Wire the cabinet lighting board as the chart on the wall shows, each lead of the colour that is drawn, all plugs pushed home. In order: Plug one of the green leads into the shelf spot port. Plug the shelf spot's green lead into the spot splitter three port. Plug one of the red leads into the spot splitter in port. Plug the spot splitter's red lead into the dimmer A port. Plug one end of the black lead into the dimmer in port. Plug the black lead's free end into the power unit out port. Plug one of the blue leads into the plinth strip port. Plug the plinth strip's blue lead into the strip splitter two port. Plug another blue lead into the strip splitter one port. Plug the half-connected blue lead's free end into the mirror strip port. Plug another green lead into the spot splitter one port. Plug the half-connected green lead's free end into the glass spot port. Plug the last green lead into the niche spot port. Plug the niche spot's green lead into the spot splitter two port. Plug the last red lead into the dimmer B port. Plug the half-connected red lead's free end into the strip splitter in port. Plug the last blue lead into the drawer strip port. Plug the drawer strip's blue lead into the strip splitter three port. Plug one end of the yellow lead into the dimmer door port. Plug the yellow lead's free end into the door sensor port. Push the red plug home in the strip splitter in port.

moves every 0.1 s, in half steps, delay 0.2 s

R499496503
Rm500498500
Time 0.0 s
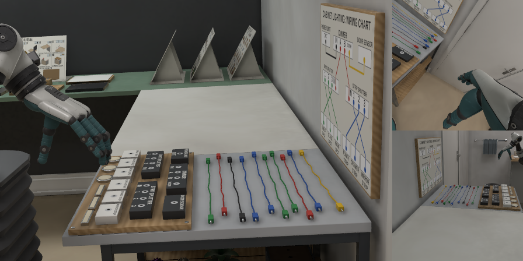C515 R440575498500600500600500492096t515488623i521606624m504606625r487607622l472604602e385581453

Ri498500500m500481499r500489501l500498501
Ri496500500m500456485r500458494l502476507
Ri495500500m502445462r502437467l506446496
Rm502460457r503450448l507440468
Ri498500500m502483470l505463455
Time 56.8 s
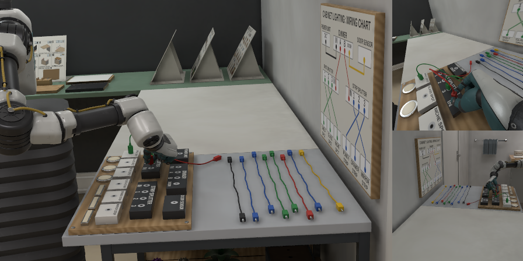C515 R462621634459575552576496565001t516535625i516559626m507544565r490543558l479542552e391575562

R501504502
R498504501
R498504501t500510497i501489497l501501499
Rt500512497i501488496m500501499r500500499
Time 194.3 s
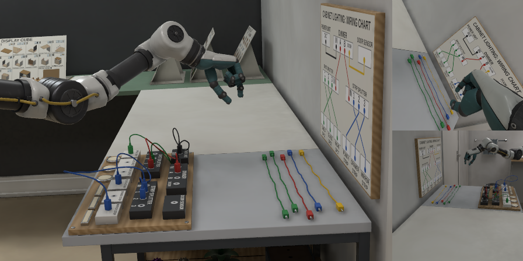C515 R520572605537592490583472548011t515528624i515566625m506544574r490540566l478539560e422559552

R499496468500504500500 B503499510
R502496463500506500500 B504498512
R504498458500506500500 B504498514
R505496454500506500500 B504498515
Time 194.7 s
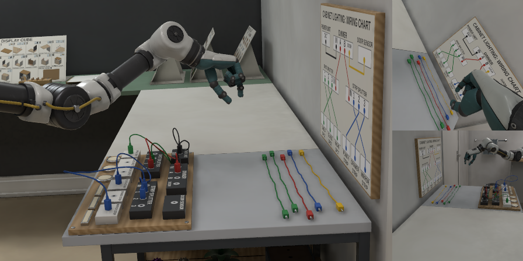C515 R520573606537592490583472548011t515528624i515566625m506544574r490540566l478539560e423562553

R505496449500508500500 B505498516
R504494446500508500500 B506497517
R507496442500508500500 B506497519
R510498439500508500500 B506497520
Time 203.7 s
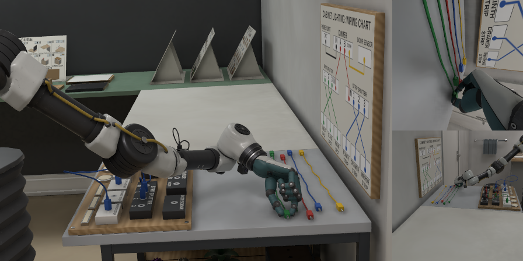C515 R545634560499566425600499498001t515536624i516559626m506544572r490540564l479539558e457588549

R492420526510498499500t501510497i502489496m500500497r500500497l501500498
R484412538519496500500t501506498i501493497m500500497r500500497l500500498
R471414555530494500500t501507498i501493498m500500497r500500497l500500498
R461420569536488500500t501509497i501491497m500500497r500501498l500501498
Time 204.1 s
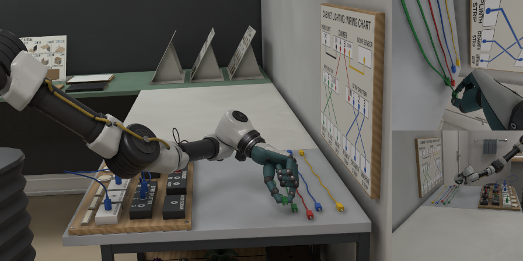C515 R544624564500569428600499499001t515535624i516558626m507544569r490540561l479539555e458588546

R449442584544480504500t501511497i501490497m500500497r500501498l500501498
R442462595547474507500t502512496i502488496m500500497
R439482598548468510500t502513496i502486495m500501498r499501498l500501498
R441490595545466512500t502514496i502485495m500501498
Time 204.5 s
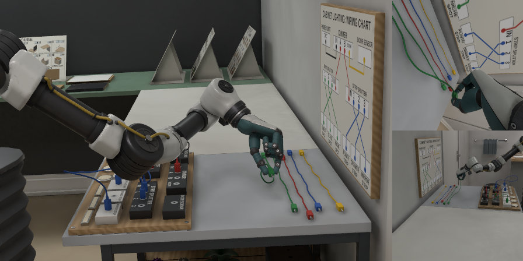C515 R537612579506585447600499509001t515535624i516558626m507544565r490541558l479540553e461586540

R447494585536470511500t502515495r500501499l500501499
R456496573526478508500r500502499
R472498548515488505500i503485494
Rt502510497i502489496
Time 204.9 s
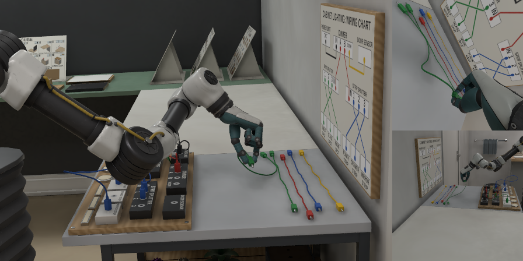C515 R527611596508596472596500529001t515535624i516558626m507545563r490541556l478541551e461587535

Rt501507498i501493498
R499496498502500499500m500499501r500500501l500500501
Rm500499502
hold
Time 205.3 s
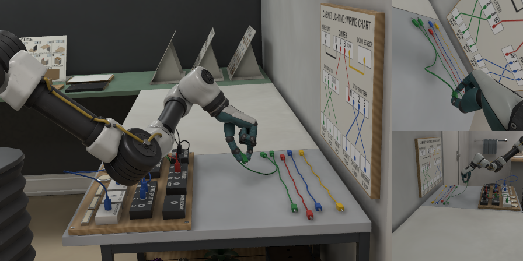C515 R525611601507597476595501532002t515535624i516559626m507545563r490543556l478542551e460588537

hold
R497498499
Re497494499
Re492486501
Re487478500
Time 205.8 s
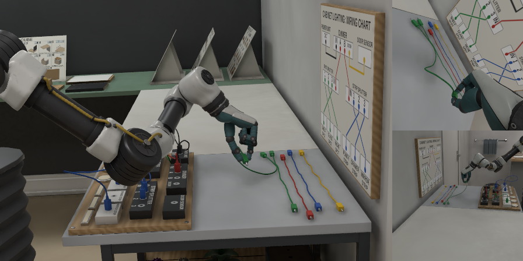C515 R525611601507597477595500532001t515535624i516559626m507544565r490543557l478542552e460588536

Re484474502
Re484474502
Re484472502
Re485474501
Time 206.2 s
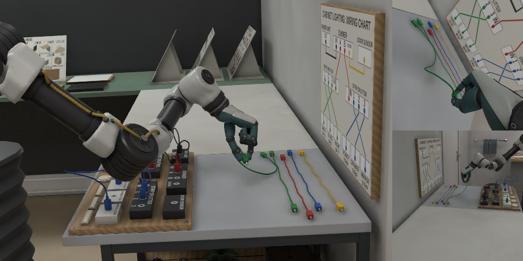C515 R525611601507597477595500532001t515535624i516559626m507544565r490543557l478542552e458585537

Re488476502
R497496499
hold
hold
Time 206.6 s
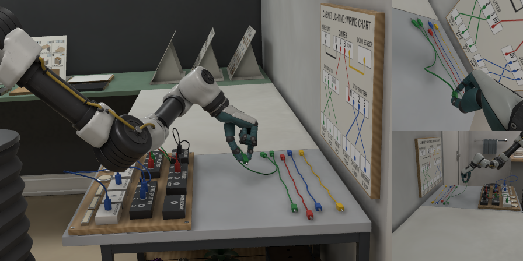C515 R525611601507597477595500532001t515535624i516559626m507544565r490543557l478542552e455580537

hold
hold
hold
R492466507504498501500
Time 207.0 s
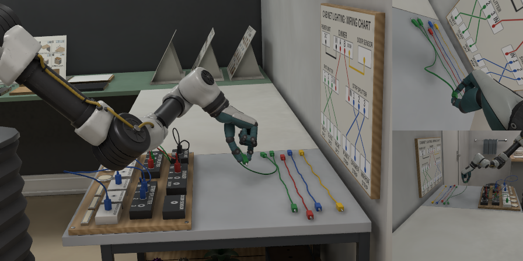C515 R525612601507597477595500532001t515535624i516559626m507544565r490543557l478542552e455579537

R486436514507498502500
R476402521514496504500
R468386528517496505500
R456380543521496505500i502491497r500500501l501499501
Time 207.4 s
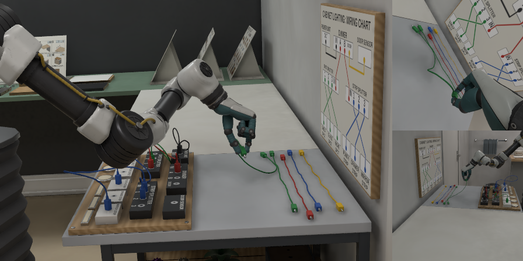C515 R523605603507598480594500533001t515535624i516559626m507544565r490543557l478542552e456578537

R444390558525496504500t501509497i502489496l501500500
R427414575529494504500t501507498i501491497m500500499r500500499
R416438587532494508500i501492498r500500499
R410460593535494509500t501508498
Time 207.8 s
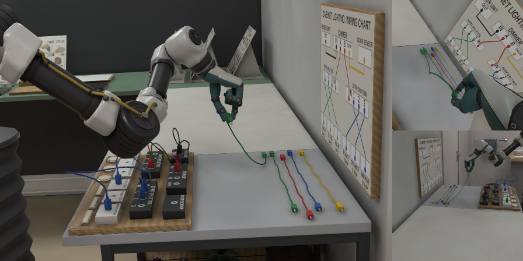C515 R515584612505600495593497536001t515535624i516558626m507544565r490543558l479541552e460574539

R407476597538492512500t501507498m500500501
R404488596539492514500r500500501
R406496595540492516500l500499501
R406504595538494516500
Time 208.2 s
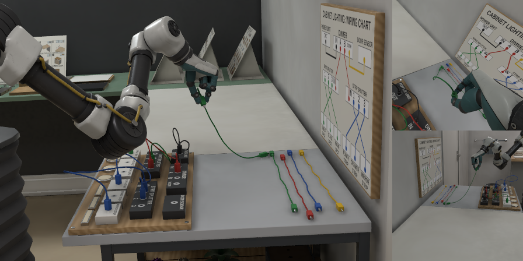C515 R498577631498598518592494539001t515535624i516558626m507544564r490543557l479542552e452578551

R406512595536494517500
R408526592532496518500
R413544588528496520500
R425568575526498518500t501508498i501491497
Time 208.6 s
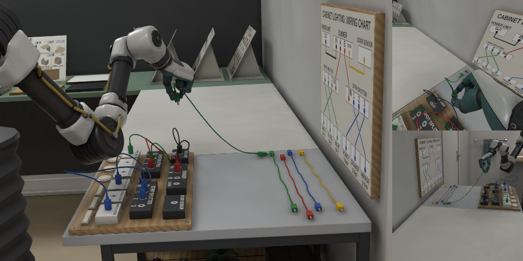C515 R480579650487590541591495542002t515535624i516558626m507544565r490542558l478541553e438585561

R437592563523498517500t501510497i501490496r500500499l500501499
R452610545521498516500t501511497i501489496m500500499
R466614531519498512500t501513496i502488496r499501498l500501499
R479604518515500507500t502514495i503486495m500501498
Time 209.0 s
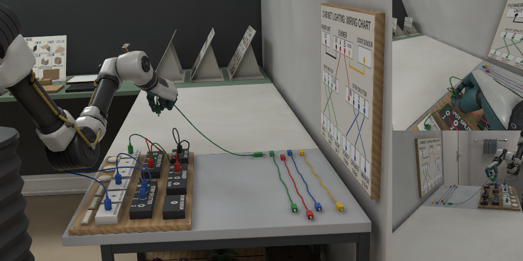C515 R466593665476581554590499543001t515535624i516558626m507544565r490542558l478541552e423590564

R486590509510500505500t502515495i503485494l500500499
R491570503
R496550499
R499526498t502510497i501489496
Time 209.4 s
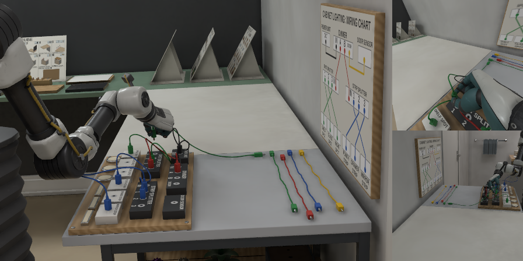C515 R462612669471574560590500543001t515536624i517558626m507545563r489543556l478542551e417594560

Rt501506499i500493498
Rt500507498m500499501r500499501l501500501
Ri501492498m500499502
hold
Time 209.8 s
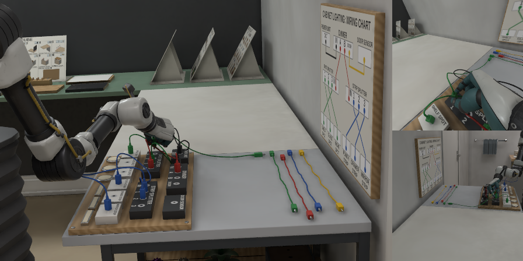C515 R462617669471574560590500543002t515535625i516558626m507545563r489543556l478542551e416594559

R497496499
hold
hold
R494492494502500499500
R492488490504500499500
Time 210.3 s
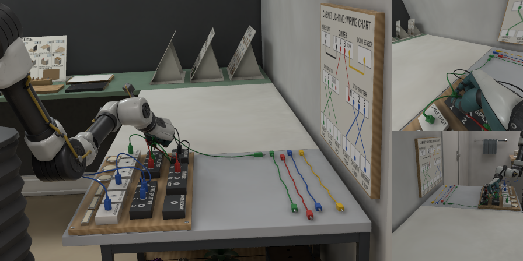C515 R462617669471574560590500543001t515535624i516558626m507544565r490542557l478542552e416595559

R492490490
R494498494
R497510497
R497520497
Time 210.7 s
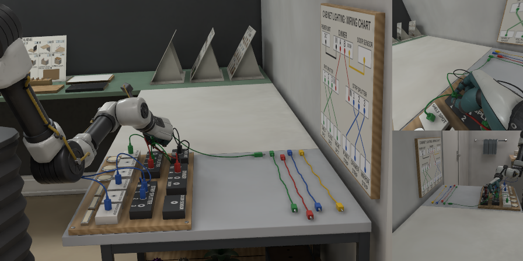C515 R461616668471573561590499543001t515535624i516558626m507544565r490542557l478542552e415595557

R497518499
R497508499
R501500502
R502496506
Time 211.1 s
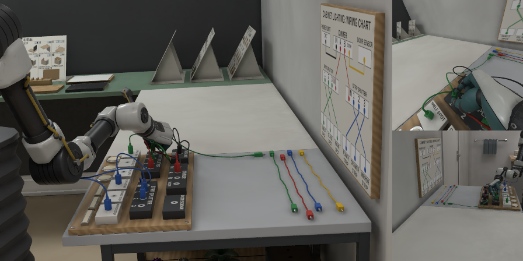C515 R461620668471573561590499543001t515535624i516558626m507544565r490542557l478542552e415596556

R505496507
R505496507
R501496502
hold
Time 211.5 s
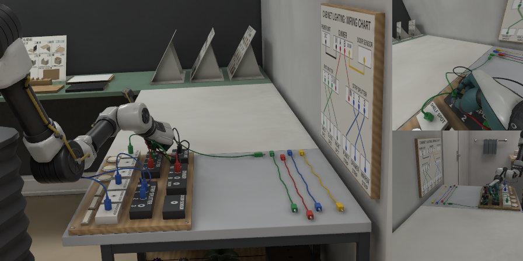C515 R462620669471573562590499543001t515535624i516558626m507544565r490542557l478542552e415595557

R496496495
hold
hold
hold
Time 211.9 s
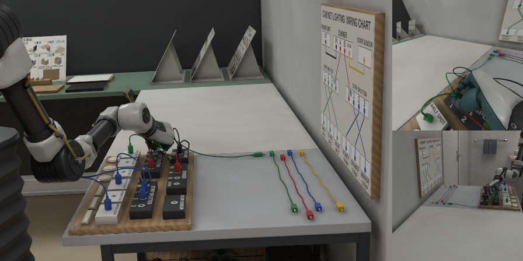C515 R462620669471573562590499543001t515535624i516558626m507544565r490542557l478542552e416595558

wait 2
R498496501
R498496501499500503500
R498498501
R497500499
R497504499
R497504499
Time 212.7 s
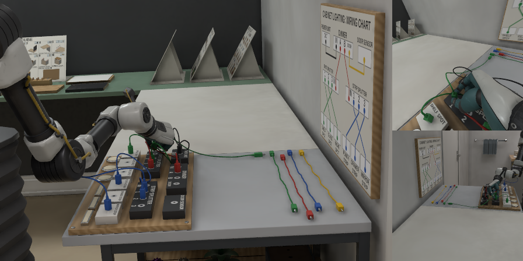C515 R462620669470573561590500543001t515535624i516558626m507544565r490542557l478542552e416595558

R497504499
R497504499
Rt501508498i501491497r500500501l500499501
Rt501510497i501489496r500501500
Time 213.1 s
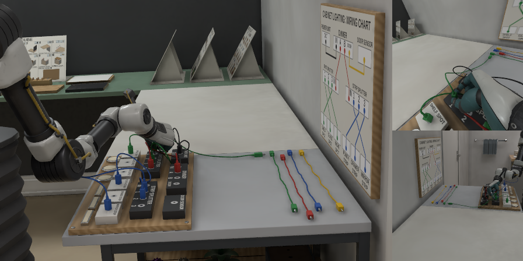C515 R462621669470573561590500543001t515535624i516558626m507544565r490542557l478542552e416595558

Rt501511497i502488496m500500499l500500499
Rt501513496i502487495r500500499
Rt501514495i502486495m500501498r500500499
Rt501516495i502484494r500500499
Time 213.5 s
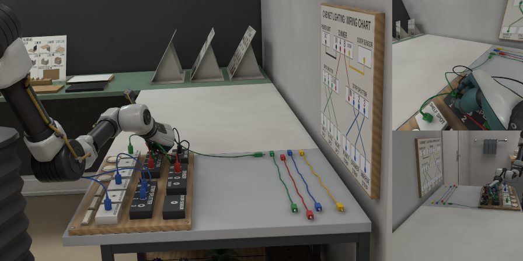C515 R462621669470573561590500543001t515535625i516558626m507544565r490543557l478541552e416595558

hold
hold
R497504497t502522492i504478491
R497508497t503526489i505475488
R495512498i505474488
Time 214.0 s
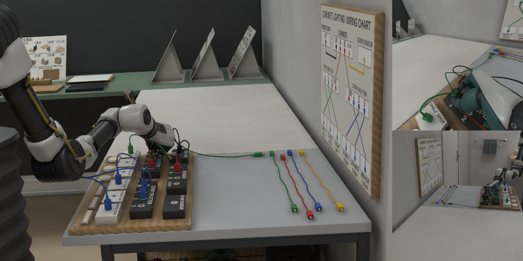C515 R462621669470573561590500543001t515535625i516558626m507545563r490543556l478541551e416595558

R495512498
R495514498t502526489
R495518498
R495520498
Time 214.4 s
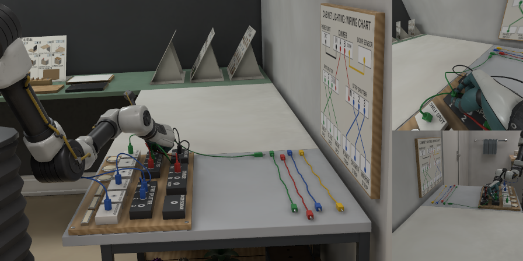C515 R462622669471573562590500543000t516536624i516557626m507545563r490543556l478541551e416595558

R495520498
R495520498
hold
R493518498
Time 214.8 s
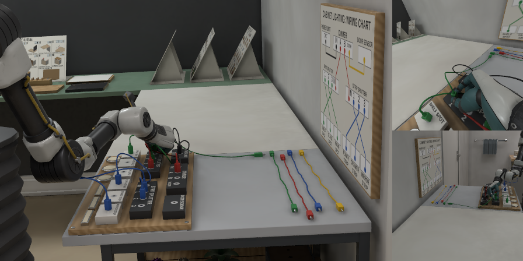C515 R462623669471573562590499543000t516536624i516557626m507545563r490543556l478541551e416595558

R492518496
R494518496
R496518495
hold
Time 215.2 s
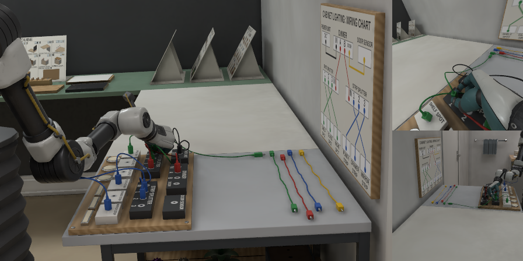C515 R462623669471573562590499543000t516536624i516558626m507545563r490543556l478541551e416595558

R495518498
hold
hold
hold
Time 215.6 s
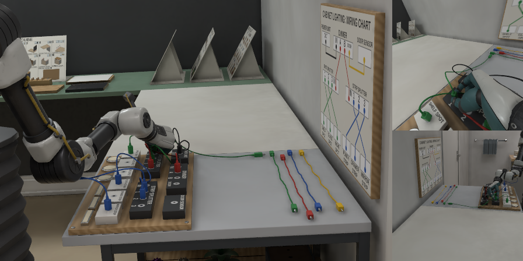C515 R462623669471573562590499543000t516536624i516558626m507545563r490543556l478541551e416595557

hold
R496502499t502523491i504477490m500499501
R498496501t501511496i502489495m500498503r500500503l501500501
R498494501t500497499i500502499m499500506r500497505l501498506
Rt499492500i499507500m499499506r500497509l501498505
